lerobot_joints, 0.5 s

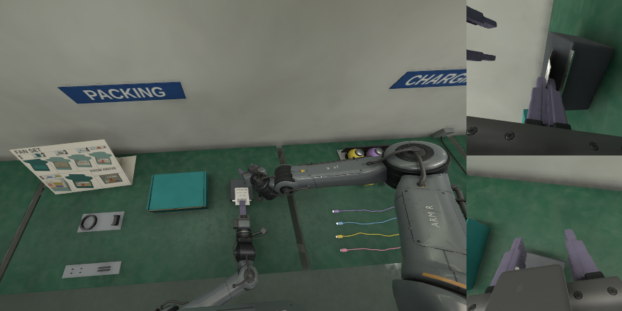R joints 82 35 -125 114 -17 -51 121, 483 -85 194, 63 23 -74, 34 -94 0, 55. L joints -12 -2 -66 76 64 4 99, 339 -56 108, 97 -4 -26, -26 2 -97, 0. Torso joints 667. Base. Camera 222 -4 898, 44 -3 -90, -6 -100 0
{"right_j1.pos": 81.5, "right_j2.pos": 34.6, "right_j3.pos": -124.6, "right_j4.pos": 113.6, "right_j5.pos": -17.4, "right_j6.pos": -51.1, "right_j7.pos": 120.9, "right_grip.pos": 59, "left_j1.pos": -12.4, "left_j2.pos": -2.2, "left_j3.pos": -66.5, "left_j4.pos": 76.0, "left_j5.pos": 64.2, "left_j6.pos": 3.5, "left_j7.pos": 99.5, "left_grip.pos": 0, "t1.pos": 666.6, "forward.pos": 0.0, "left.pos": 0.0, "turn_left.pos": 0.0}

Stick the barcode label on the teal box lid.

{"right_j1.pos": 81.5, "right_j2.pos": 34.6, "right_j3.pos": -124.5, "right_j4.pos": 113.7, "right_j5.pos": -17.5, "right_j6.pos": -51.1, "right_j7.pos": 120.9, "right_grip.pos": 59, "left_j1.pos": -13.7, "left_j2.pos": 15.1, "left_j3.pos": -64.1, "left_j4.pos": 111.2, "left_j5.pos": 59.6, "left_j6.pos": -22.1, "left_j7.pos": 90.9, "left_grip.pos": 1, "t1.pos": 666.1, "forward.pos": 0.1, "left.pos": 0.0, "turn_left.pos": 0.0}
